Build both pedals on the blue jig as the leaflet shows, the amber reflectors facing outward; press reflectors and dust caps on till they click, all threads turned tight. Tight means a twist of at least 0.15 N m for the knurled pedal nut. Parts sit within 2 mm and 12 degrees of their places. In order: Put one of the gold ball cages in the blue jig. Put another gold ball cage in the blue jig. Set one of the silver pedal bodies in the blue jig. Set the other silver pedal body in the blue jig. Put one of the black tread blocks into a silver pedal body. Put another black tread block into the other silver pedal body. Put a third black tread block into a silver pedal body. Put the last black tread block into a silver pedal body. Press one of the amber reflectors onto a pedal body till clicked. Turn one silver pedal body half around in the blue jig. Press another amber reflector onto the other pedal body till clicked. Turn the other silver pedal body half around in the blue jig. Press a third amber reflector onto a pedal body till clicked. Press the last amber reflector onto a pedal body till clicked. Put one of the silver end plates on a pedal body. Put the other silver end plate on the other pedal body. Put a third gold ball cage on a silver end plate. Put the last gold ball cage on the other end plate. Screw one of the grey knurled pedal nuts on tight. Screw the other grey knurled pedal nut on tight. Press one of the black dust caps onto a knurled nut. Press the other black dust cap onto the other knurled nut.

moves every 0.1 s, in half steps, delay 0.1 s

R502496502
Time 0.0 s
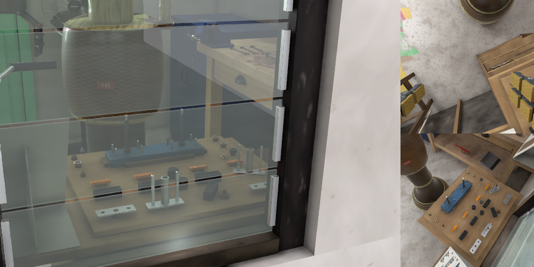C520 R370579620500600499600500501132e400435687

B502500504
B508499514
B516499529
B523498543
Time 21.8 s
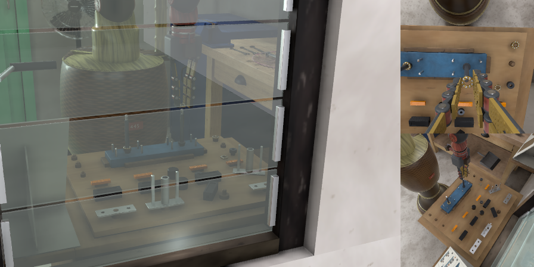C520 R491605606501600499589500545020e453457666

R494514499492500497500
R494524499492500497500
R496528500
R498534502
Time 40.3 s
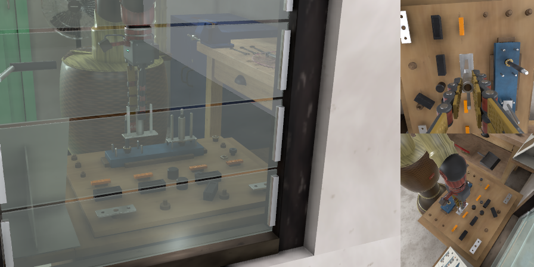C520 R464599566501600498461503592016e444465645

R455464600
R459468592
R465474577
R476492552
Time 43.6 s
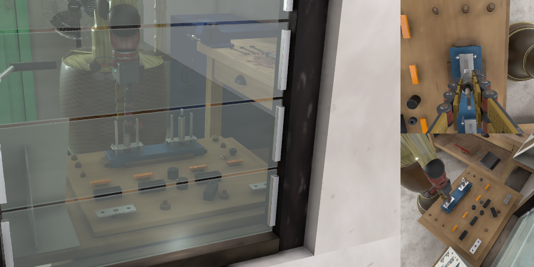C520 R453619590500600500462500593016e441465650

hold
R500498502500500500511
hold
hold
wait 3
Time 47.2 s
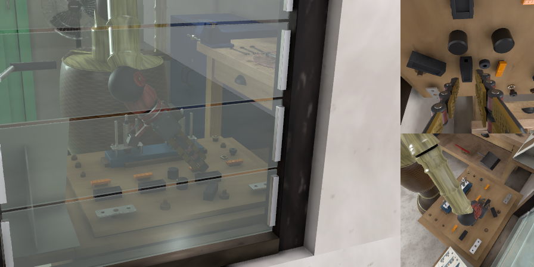C520 R502630557559577524461501592028e447501612

R502522502
R502528504
R502522502
R500518504
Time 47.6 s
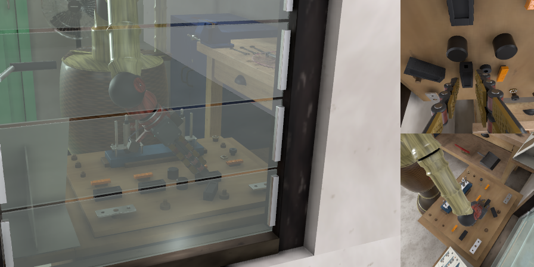C520 R502634557560577524461501592027e447504610

R500512502
hold
hold
hold
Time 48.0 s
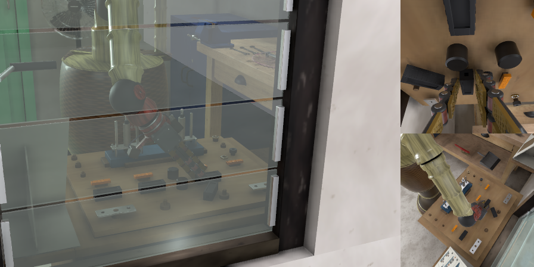C520 R502638557560577524461501592027e448506609

R500496504500500500472
hold
R500498502
hold
hold
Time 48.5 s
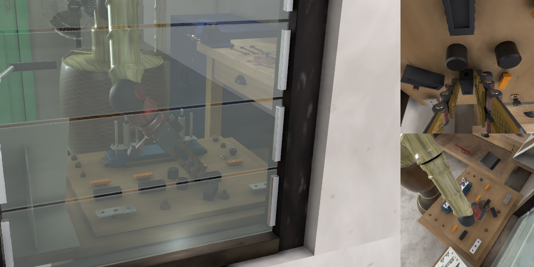C520 R502638557560577524461501592023e448506609

hold
hold
hold
hold
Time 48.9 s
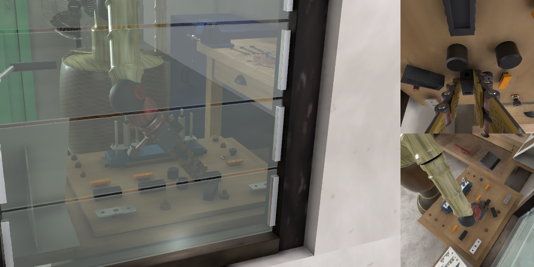C520 R502638557560577524461501592021e448507609

hold
R493476507497500506500
R488458513494500513500
R479448522489500523500
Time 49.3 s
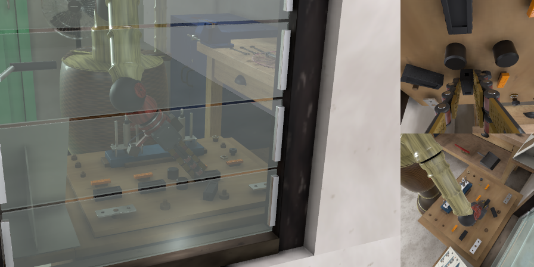C520 R501635557558578523462501592020e448505610

R472458533486500531500
R468462537484500536500
R468462537484498538500
R466462534486498539500
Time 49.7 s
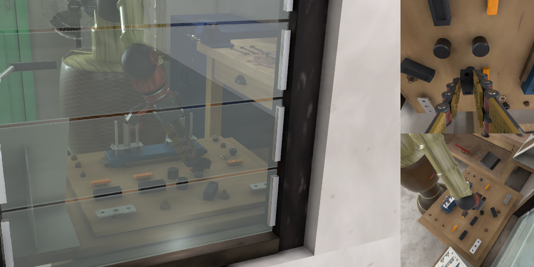C520 R496627563540590514462502592020e450489621

R466462534486500539500
R466462534486500539500
R466462534484500538500
R466462534484498538500
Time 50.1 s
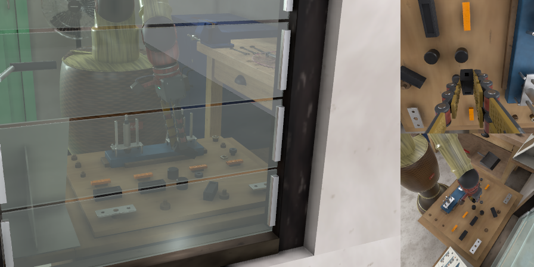C520 R489620570515599505461502592020e454477633

R466460534484498538500
R466460534486500539500
R466462534486500539500
R464462532484500538500
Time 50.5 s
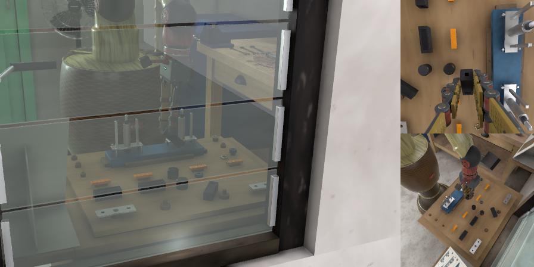C520 R483613577490599494461502592020e457468645

R464460532484500536500
R464460534484500536500
R464460534484500538500
R464460534484502538500
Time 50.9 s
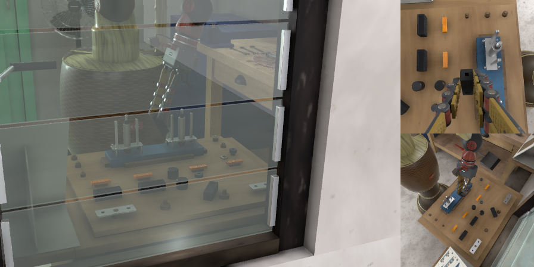C520 R476606584466592483460502592020e461464654

R464460532484502538500
R464462532484500538500
R464464532484500538500
R468476531486500535500
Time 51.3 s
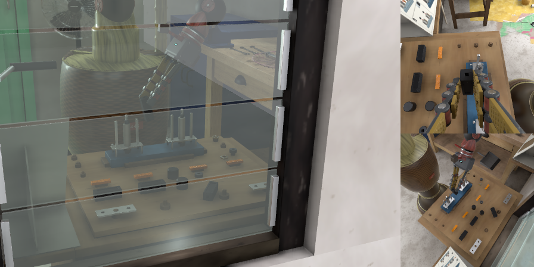C520 R470598591443578474460502592020e465464660

R473490525489500529500
R482508516492500519500
R489518509
R493514505500502504500
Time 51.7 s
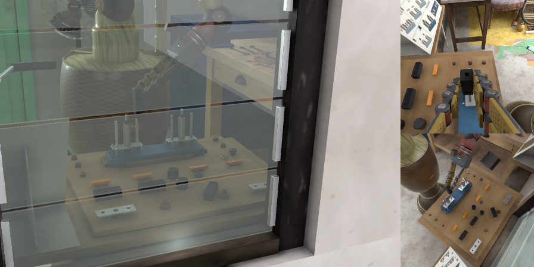C520 R466598595431565469460501592020e470467661

R496504502
hold
hold
hold
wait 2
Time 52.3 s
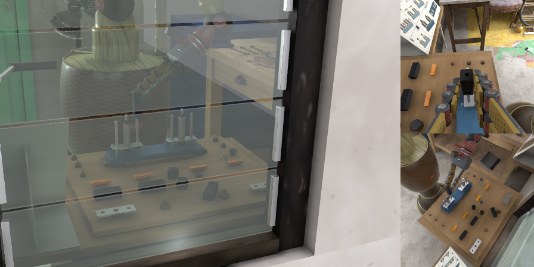C520 R465599596430565469461501592020e472469660

hold
hold
R496496500
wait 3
R494500501
R492504501498498500500
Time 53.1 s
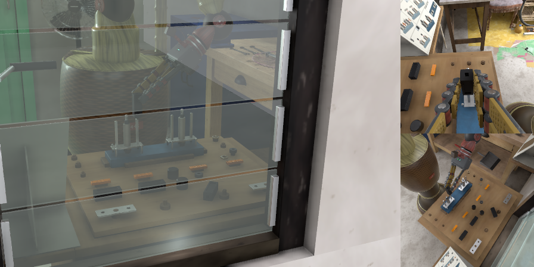C520 R465599595430565469461501592020e472469660

R494506501
R496508502
R498508502
R498506502
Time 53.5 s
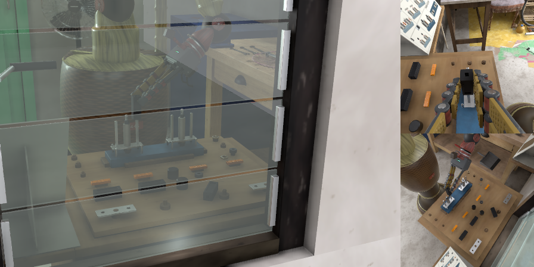C520 R464601595430564468460502592020e472470659

R496506502
R494506501502500498500
hold
hold
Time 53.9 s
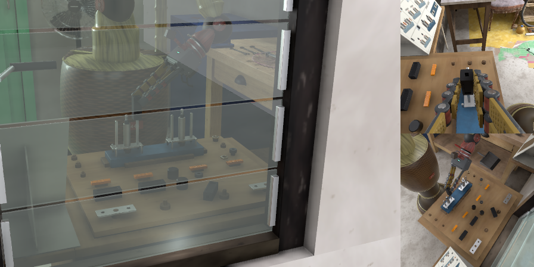C520 R465601595430564468460501591020e473470659

R496498502
R496490502
R496486502
R496484502
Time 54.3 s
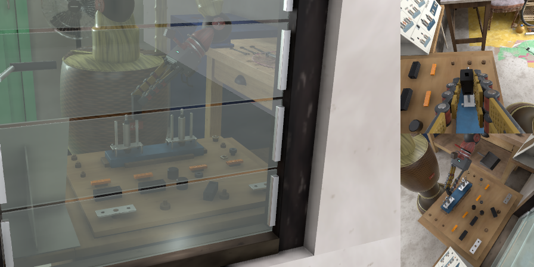C520 R465600595430565469460501591020e472469659

R496488502
hold
hold
hold
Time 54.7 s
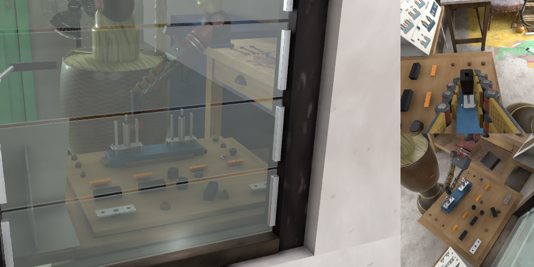C520 R464599595430565469460501592020e471468660

R498500502
R498504504
R498508504
R498510502
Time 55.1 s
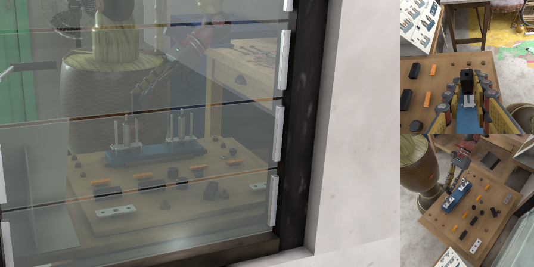C520 R464600596430565469460501592020e471469660

R496508500
R496506500
R496502502
hold
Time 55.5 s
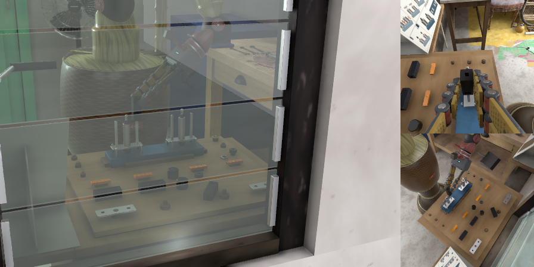C520 R464602595430565469460501592020e472470659

hold
hold
R498518502
R498540502
R498558500
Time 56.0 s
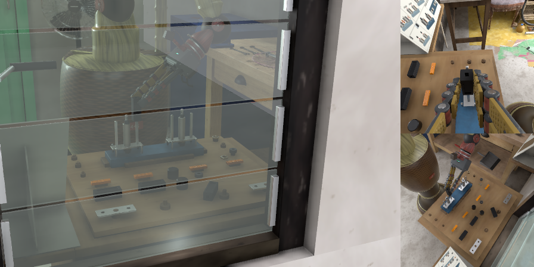C520 R464603596431565469460501592020e473471658

R498560500
R496552502
R496538502
R496526502
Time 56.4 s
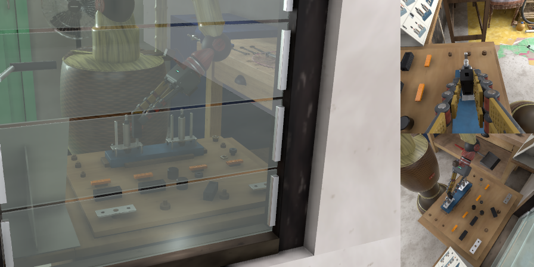C520 R465615595430564469460501592020e478479653

R496516502
R498506502
hold
hold
